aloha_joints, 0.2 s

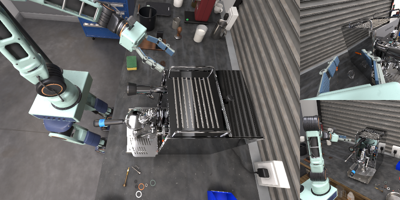R joints -34 -3 8 132 -90 60 -56, 500 97 332, 86 -39 -31, -40 -92 4, 88. Torso joints 381. Camera 462 -313 779, -1 45 -89, 100 8 3
[-0.589, -0.046, 0.144, 2.312, -1.570, 1.052, -0.982, 0.64, 0.381]

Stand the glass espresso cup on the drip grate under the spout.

[-0.532, -0.038, 0.083, 2.374, -1.840, 0.851, -0.840, 0.64, 0.381]
